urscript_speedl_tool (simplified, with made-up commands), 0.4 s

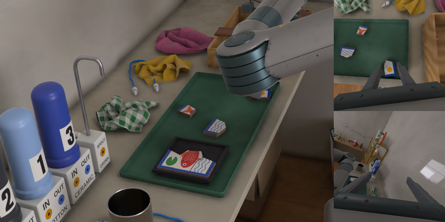R 113 254 1338, -78 21 -59, -62 -40 67, 128. L 168 709 1236, -28 96 6, 22 0 98, 53. Base. Camera 739, -5 52 85, 100 9 0

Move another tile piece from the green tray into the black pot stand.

right: speedl(in_tool([0.000, 0.000, 0.000, 0.00, 0.00, 0.00]), a=5)
right: rq_move(0)
left: speedl(in_tool([-0.002, 0.002, 0.006, 0.00, 0.00, 0.00]), a=5)
left: rq_move(149)
set_base([0.000, 0.000, 0.000])
